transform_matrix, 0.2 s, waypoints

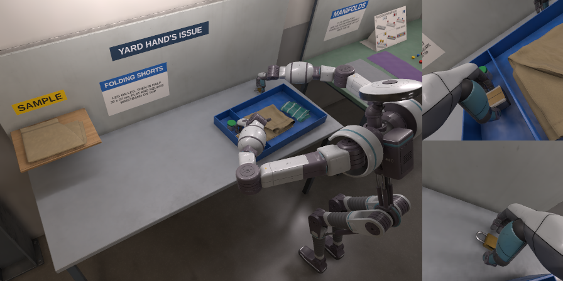R 1005 -147 851, 3 -1 -100, 91 -42 3, 66, tips 22 15 153, 30 101 155, 6 101 155. L 700 281 858, 1 0 -100, -100 1 -1, 45, tips 21 -23 153, 30 -89 154, 6 -89 155. Base. Camera -302 1318 2328, 54 -42 -73, -59 -80 2
right matrix: 0.422 0.906 0.028 1.005 0.906 -0.422 -0.009 -0.147 0.003 0.030 -1.000 0.851; gripper: 0.066; thumb: 0.022 0.015 0.153; index: 0.030 0.101 0.155; middle: 0.006 0.101 0.155
left matrix: -0.015 -1.000 0.009 0.700 -1.000 0.015 -0.003 0.281 0.003 -0.009 -1.000 0.858; gripper: 0.045; thumb: 0.021 -0.023 0.153; index: 0.030 -0.089 0.154; middle: 0.006 -0.089 0.155
base: 0.000 0.000 0.000

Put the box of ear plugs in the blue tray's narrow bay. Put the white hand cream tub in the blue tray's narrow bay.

right matrix: 0.422 0.906 0.028 1.005 0.906 -0.422 -0.010 -0.147 0.003 0.029 -1.000 0.851; gripper: 0.067; thumb: 0.022 0.014 0.153; middle: 0.006 0.100 0.155
left matrix: -0.015 -1.000 0.007 0.701 -1.000 0.015 -0.003 0.281 0.003 -0.008 -1.000 0.858; thumb: 0.021 -0.022 0.153; index: 0.030 -0.090 0.154; middle: 0.006 -0.090 0.155
